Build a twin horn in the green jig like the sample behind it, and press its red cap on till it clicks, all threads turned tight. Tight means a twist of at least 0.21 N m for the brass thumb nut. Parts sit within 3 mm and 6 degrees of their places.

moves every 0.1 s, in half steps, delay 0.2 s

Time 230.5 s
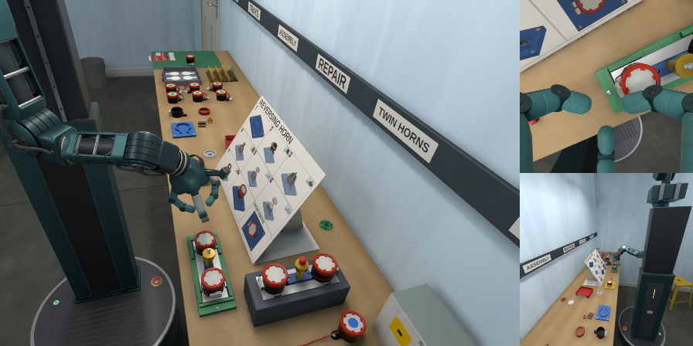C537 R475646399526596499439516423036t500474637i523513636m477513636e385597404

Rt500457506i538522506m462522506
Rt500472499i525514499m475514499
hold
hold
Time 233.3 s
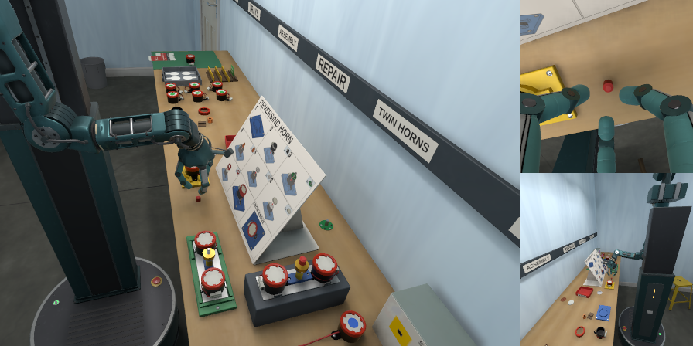C537 R466656437500600500453500412034t500473653i521512653m479512653e393596408

Rt500511497i491495496m509495496
Rt500519493i481489489m519489489
Rt500500501i503502501m497502501
R501516498t500494503
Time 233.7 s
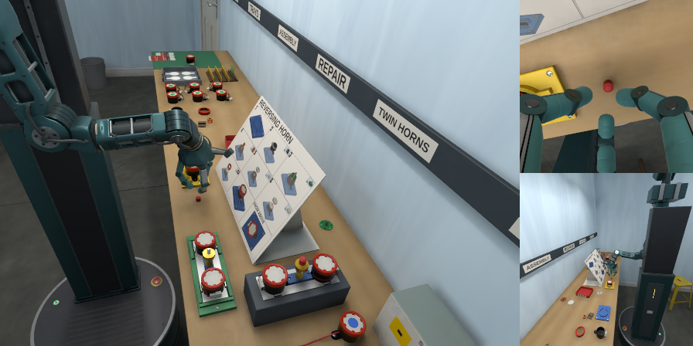C537 R466656437500600500453500412025t500476651i517510651m483510651e393596408

R502540496
R502552496
R501550498
R500534500
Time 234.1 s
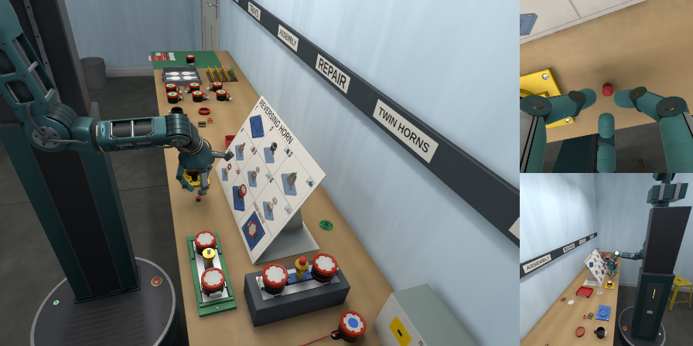C537 R466662437500600500453500412027t500477652i518511652m481511652e394596408

hold
hold
R498500499
hold
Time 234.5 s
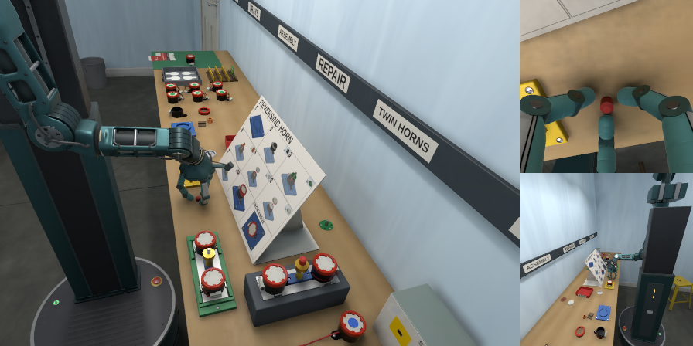C537 R466667436500600500453500412029t500477652i520511652m480511652e394596408

hold
R502500501
hold
hold
hold
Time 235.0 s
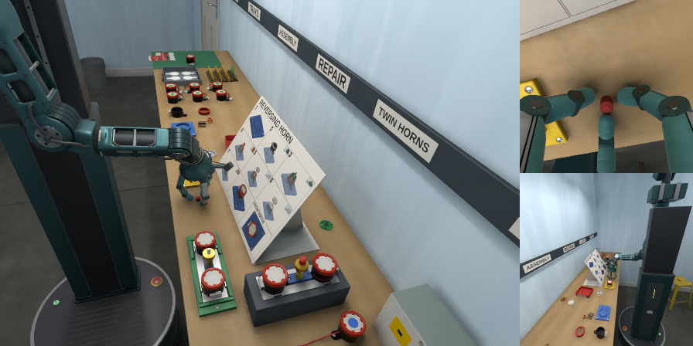C537 R466667436500600500453500412029t500477652i520511652m480511652e394596408

Rt500505500i496498500m504498500
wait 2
Rt500505500i496498500m504498500
Rt500505500i496498500m504498500
Ri496498500m504498500
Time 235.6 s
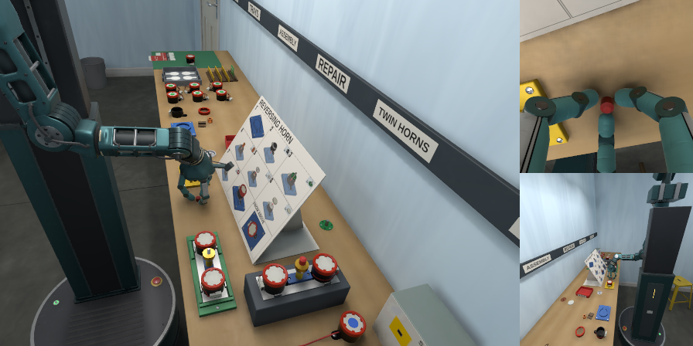C537 R466667437500600500453500412021t500482652i516509652m484509652e394596408

Rt500505500i496498500m504498500
Rt500505500i496498500m504498500
R498502499t500502499i497498498m503498498
Rt500504497i493496496m507496496
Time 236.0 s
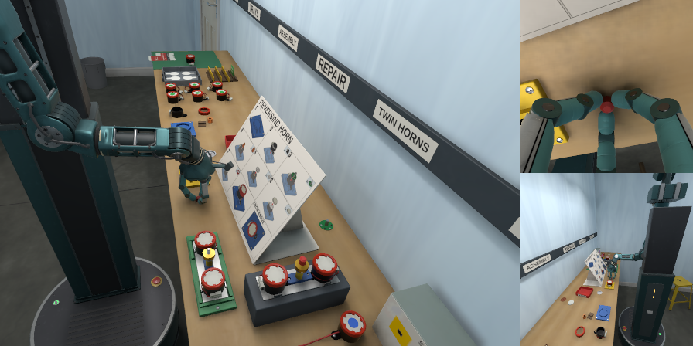C537 R466667437500600500453500412013t500487653i513508653m487508653e394596408

Rt500507495i489494493m511494493
hold
hold
hold
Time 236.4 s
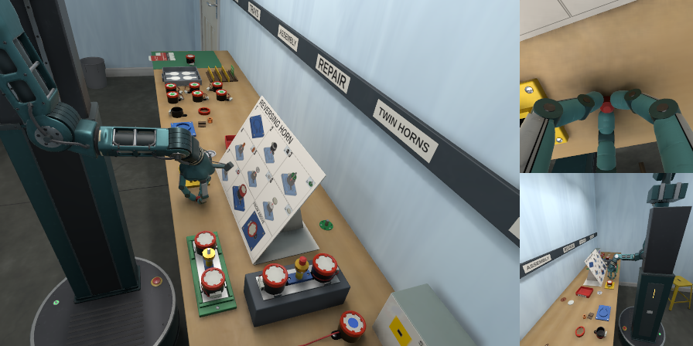C537 R466667436500600500453500412010t500488652i512507652m488507652e394596408

R501486498
R501466498
R506442485500504491500
R508422463502508479500
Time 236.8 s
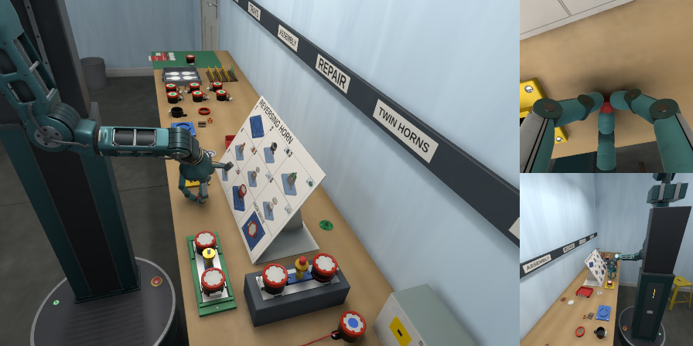C537 R466665436500600500453500412010t500488652i512507652m488507652e394596408

R510418438504512471500
R514426417504516466500
R520440400502520470500
R524456389503524477500
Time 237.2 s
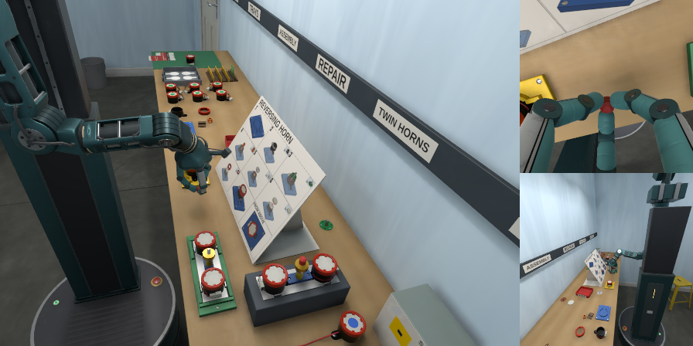C537 R468649427517599502448511415010t500488652i512507652m488507652e382598405

R529472384503526490500
R532486382503528504500
R534496382503530515500
R533504384504530527500
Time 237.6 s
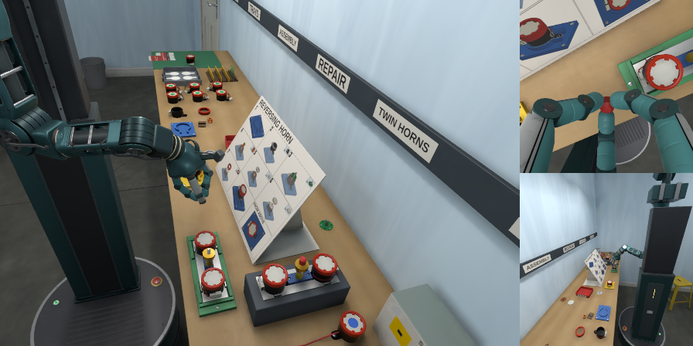C537 R474640402530595500436520426010t500488652i512507652m488507652e384597404

R531508397505528534500
R527510417503524533500
R517512446500516525500
R508516472500508513500
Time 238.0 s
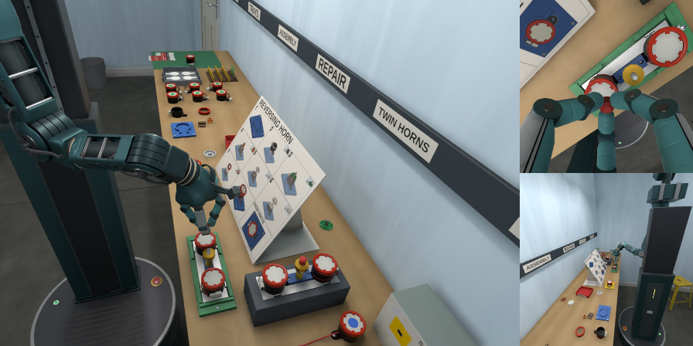C537 R480642379510600500419508442010t500488652i512507652m488507652e403593394

R501512489499504506500
R499504497
hold
hold
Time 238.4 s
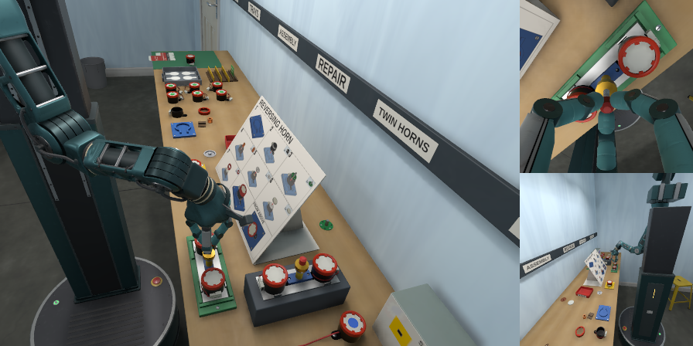C537 R482644373499600500415500448010t500488652i512507652m488507652e408591392

hold
hold
hold
R502500501
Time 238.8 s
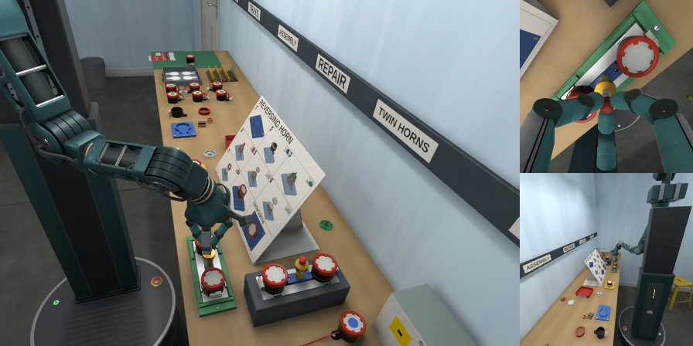C537 R482644373500600500415500448010t500488652i512507652m488507652e407591392

hold
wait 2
R499502502
R499506502501500498500
R497510501
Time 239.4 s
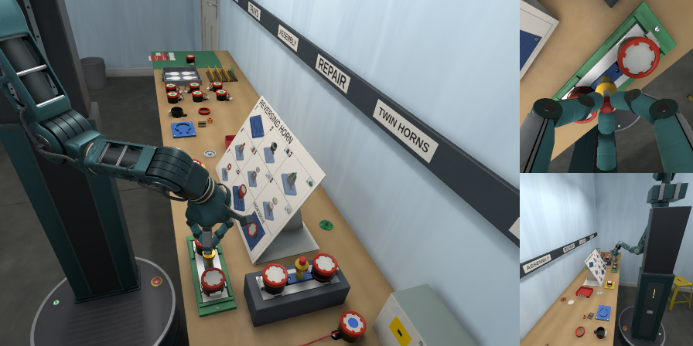C537 R482644373500600500415500448010t500488652i512507652m488507652e408591392

R497512501
R500510500
R502508501
R500506500
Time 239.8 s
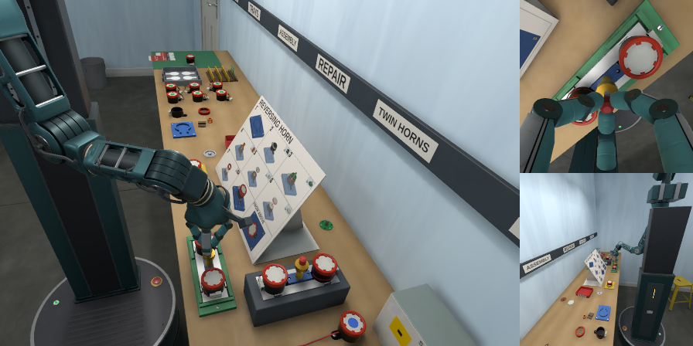C537 R482646374500600500415500448010t500488652i512507652m488507652e407592392

R500506500
R500506500
R500506500
R500506500
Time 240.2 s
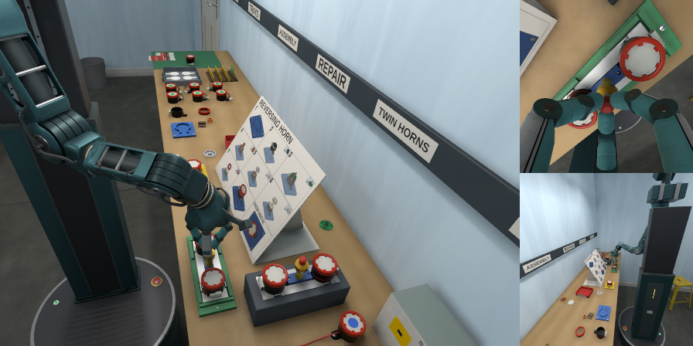C537 R482648374500600500415500448010t500488652i512507652m488507652e407592392

R500506500
R500506500
hold
hold
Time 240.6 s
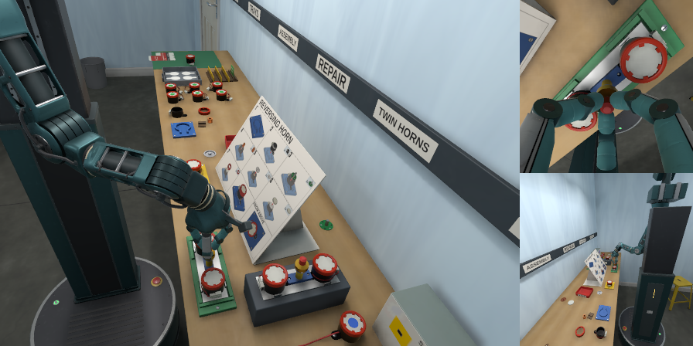C537 R482649374501600500415501448010t500488652i512507652m488507652e407592392

R500500500
hold
hold
hold
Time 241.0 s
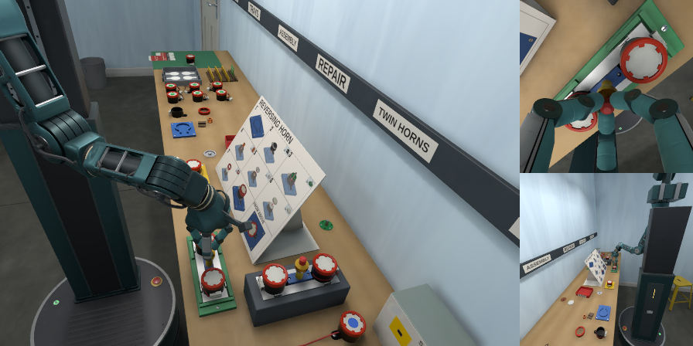C537 R482649374501600500415500448010t500488651i512507652m488507652e407592392

Rt500505498i492495496m508495496
Rt500502499i497498499m503498499
Rt500499500i501500500m499500500
Rt500499500i501501500m499501500
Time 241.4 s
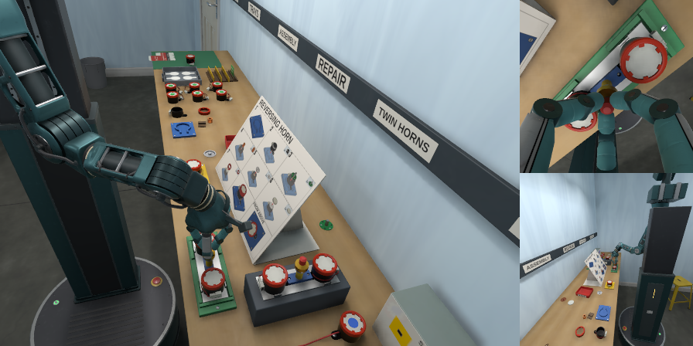C537 R482649374500600500415500448010t500488652i512507652m488507652e407592392

Rt500498500i502501500m499501500
Rt500498500i502501500m498501500
Rt500498500
Rt500498500
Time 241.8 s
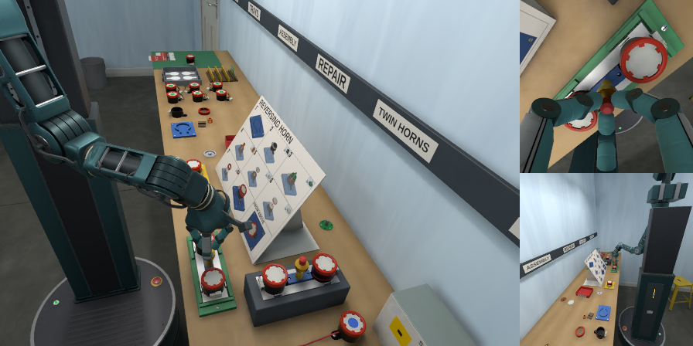C537 R482649374500600500415500448014t500486652i513508652m486508652e407592392

Rt500498500i501501500
Rt500498500
Rm499500500
R500492500t500498500
R500484500
R498480499i501500500
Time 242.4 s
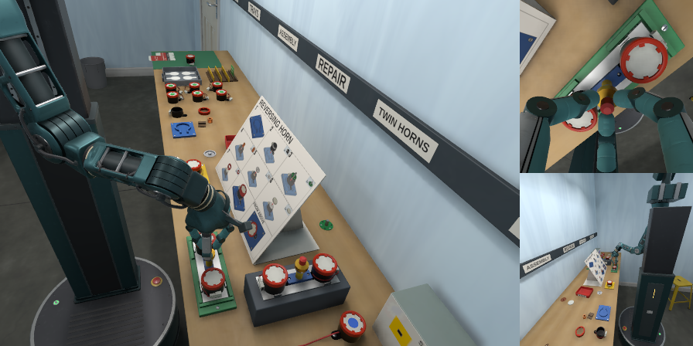C537 R482649374500600500415500448019t500482652i515509652m485509652e407592392

R498482499
R499488497
hold
R500500500
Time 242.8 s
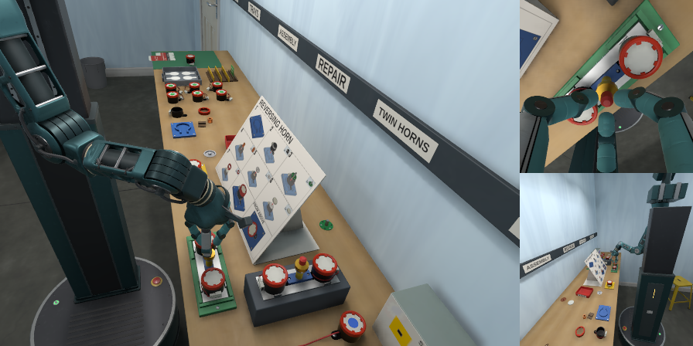C537 R482646374501600500415501448021t500481652i516509652m484509652e407592392

hold
Rt500501500i499499500m502499500
Rt500504500i496498500m504498500
hold
Ri496498500m504498500
Rt500504500i496498500m504498500
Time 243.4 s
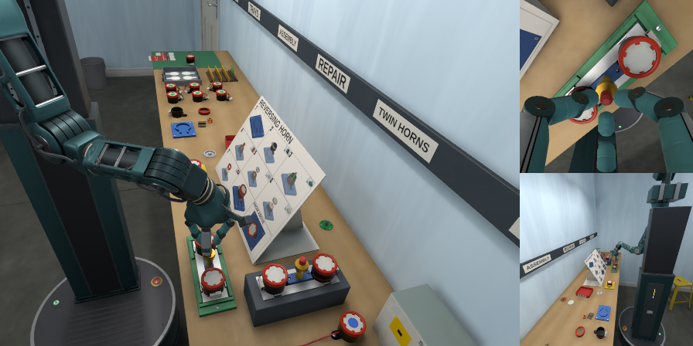C537 R482645373500600500415500448018t500482652i515509652m485508652e407592392

Rt500504501i496498500m504498500
Ri496498500m504497500
Rt500504500i496498500m504497500
Rt500505500i496498500m505497500
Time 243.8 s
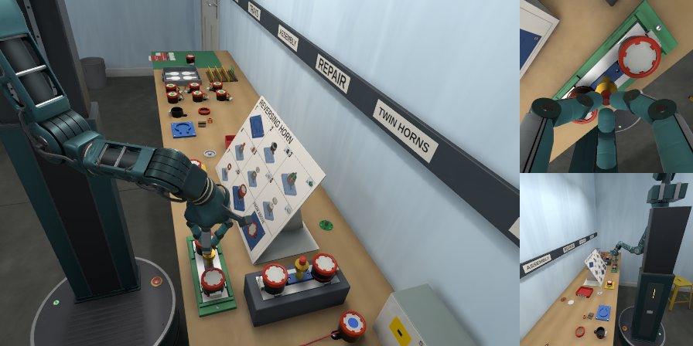C537 R482645373500600500415500448007t500488652i510506652m490506653e407592392

Rt500505500i496498500
Rt500505500i496498500
R500504500t500504498i494497497m507496497
R500508500t500505497i493496496m508496496
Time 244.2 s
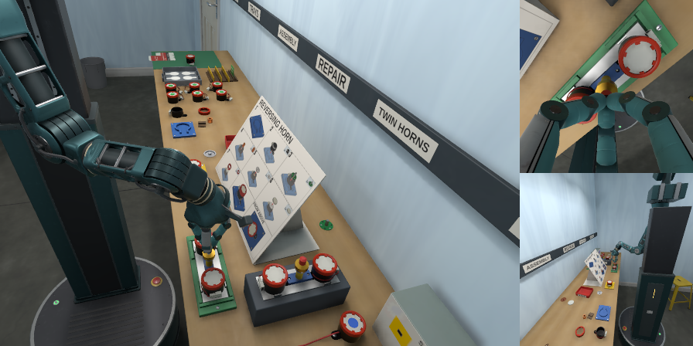C537 R482645373500600500415500448001t500491653i508504653m493504654e407592392

R500510500t500505497
R500512500t500507497i490494495m511494494
R502516501t500507497
R502518501
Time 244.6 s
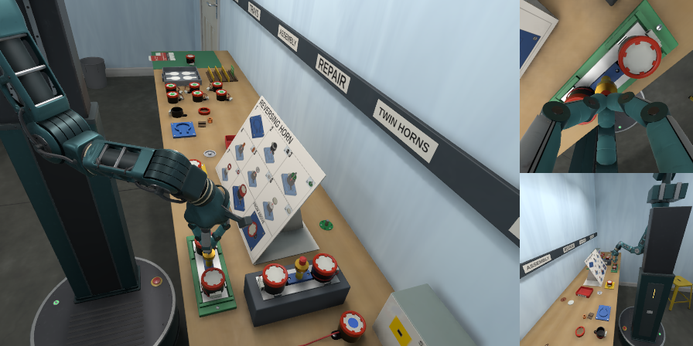C537 R482646373501600500415501448000t500492653i507504653m493504654e407592392

R501520503
R501522503
R501524503
R501526503
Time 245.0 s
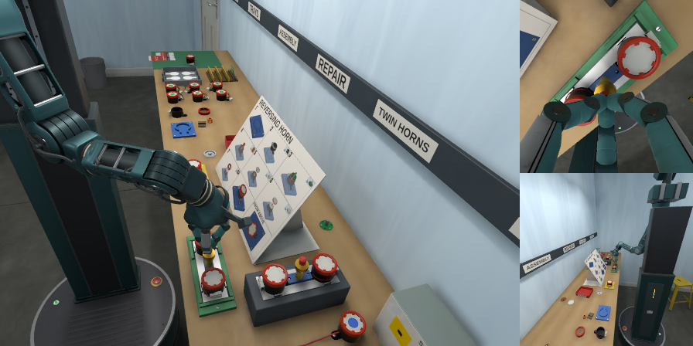C537 R482646373501600500415501448000t500493653i507504653m493504654e407591392

R501530503
R501532503
R502532501
R502534501
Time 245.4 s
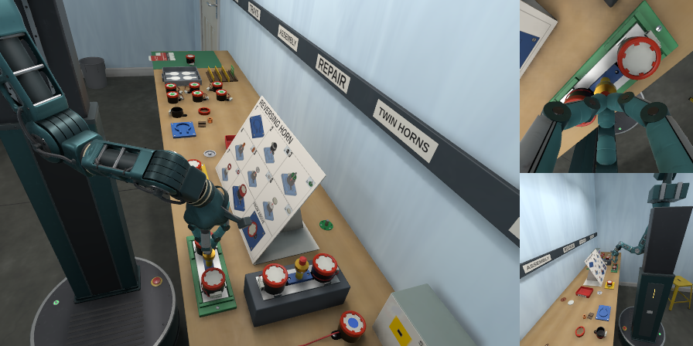C537 R482646373502600500415501448000t500493653i507504653m493504654e407591392

R502536501
R508506497500500500500
hold
hold
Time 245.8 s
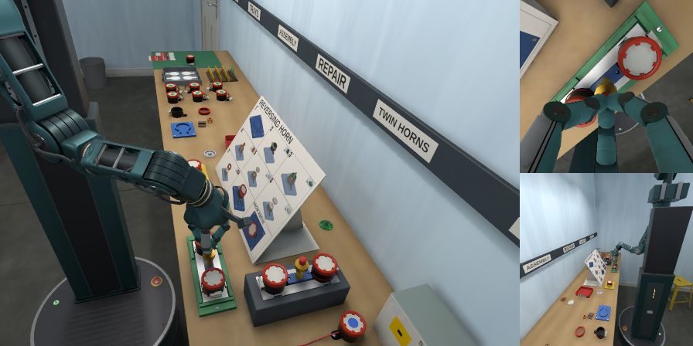C537 R482646373502600499415501448000t500493653i507504653m493504654e407592392

R505508498500500500500
hold
hold
R505504498
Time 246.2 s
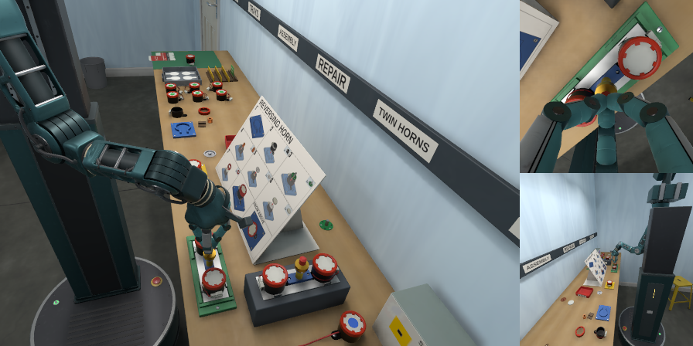C537 R482646373501600500415501448000t500493653i507504654m492504654e407592392

R505500498t500500499i497498497m505497496
R504492497t500484500i512507499m490506499
R500480500497500496500t500474500i524514499m477513499
R487464504496500487500t500475500i526515500m475514499
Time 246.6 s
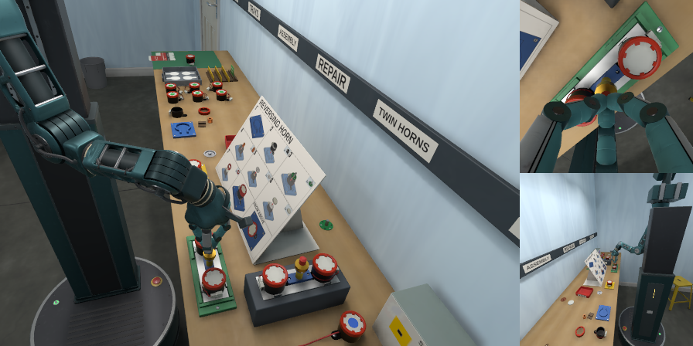C537 R482646373501600500415501447000t500492653i507504653m492504654e407592392

R470452509494500477500t500481500
R460444513491500470500
R457444514491500470500i503502500
R467456512492500476500
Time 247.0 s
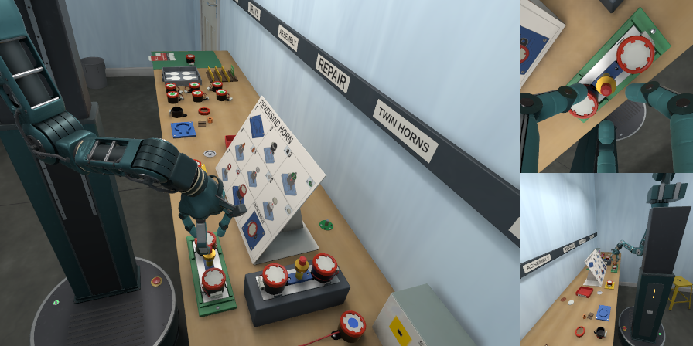C537 R480639374511599497415507447052t500466653i530517653m471517653e400594395

R480472508495500484500
R493488501497500492500
hold
R500500500
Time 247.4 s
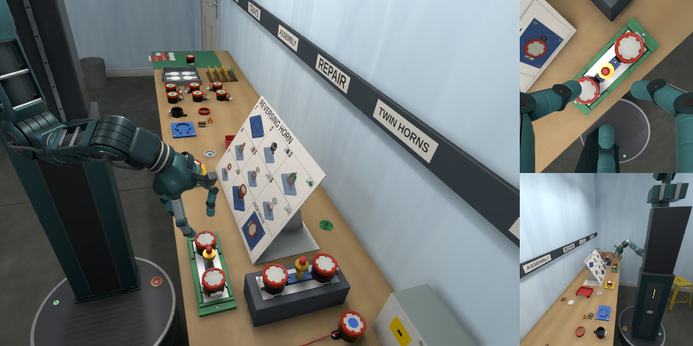C537 R473628376529595491418520447060t500461653i533519653m467519652e386597401

hold
hold
hold
hold
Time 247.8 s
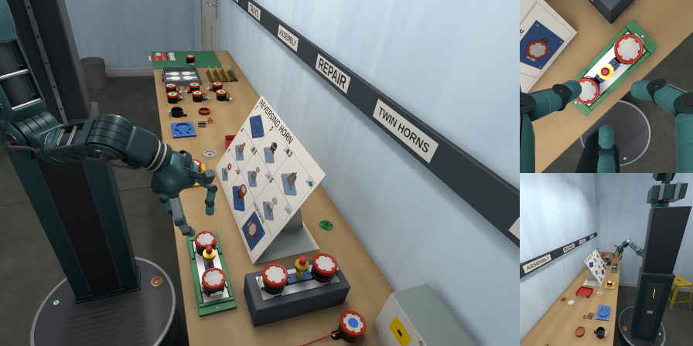C537 R473628376530595491418520447060t500461653i533519653m467519652e386597401

hold
hold
hold
hold
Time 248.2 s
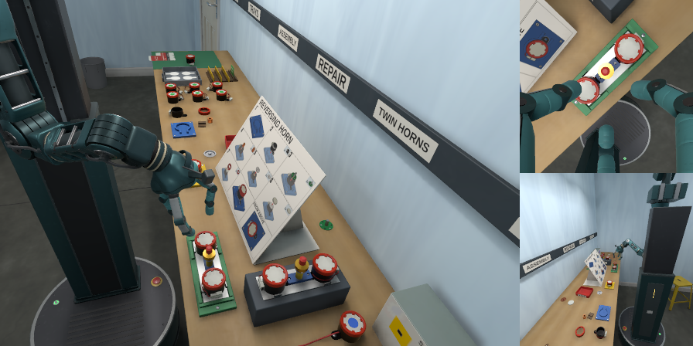C537 R473628376530595491418520447060t500461653i533519653m467519652e386597401

hold
hold
hold
hold
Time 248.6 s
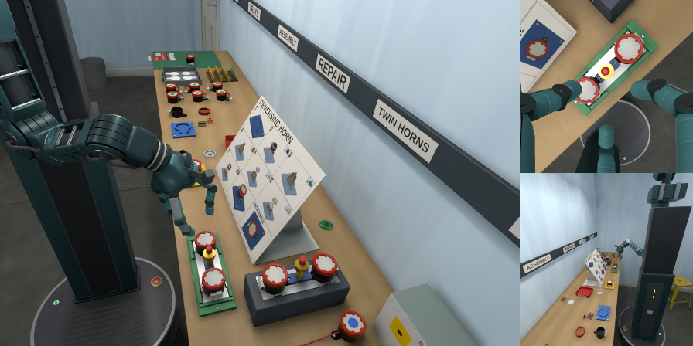C537 R473628376530595491418520447060t500461653i533519653m467519652e386597401

done
